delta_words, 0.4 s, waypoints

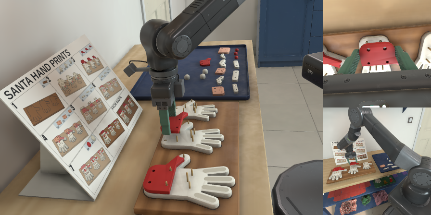R -24 422 735, 0 100 0, 21 0 98, 72. Base. Camera 497, -5 46 89, 99 10 0

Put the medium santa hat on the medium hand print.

R left 2 down 6 near 8 tipaway 0 close 3 B500500500
